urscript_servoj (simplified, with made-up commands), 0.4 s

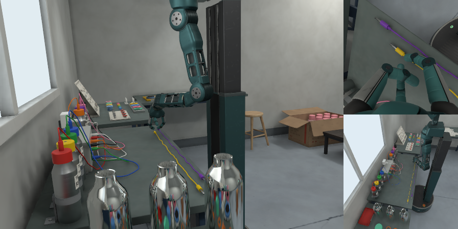R joints 54 -20 105 -59 -39 -111, 182 -307 54, 1 -45 -89, 0 89 -45, 27, tips 0 29 106, 15 9 152, -15 9 152. Torso joints 763. Base. Camera 497 1277 447, -25 -95 -20, -96 26 -5
servoj([0.9453, -0.3551, 1.8348, -1.0308, -0.6720, -1.9459])
rq_move(209)
set_thumb([0.000, 0.029, 0.106])
set_index([0.015, 0.009, 0.152])
set_middle([-0.015, 0.009, 0.152])
set_torso([0.763])
set_base([0.000, 0.000, 0.0000])

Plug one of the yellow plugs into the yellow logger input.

servoj([0.9888, -0.2960, 1.7225, -1.0688, -0.6197, -1.9084])
set_index([0.016, 0.009, 0.152])
set_middle([-0.016, 0.009, 0.153])
set_base([0.000, 0.000, -0.0001])
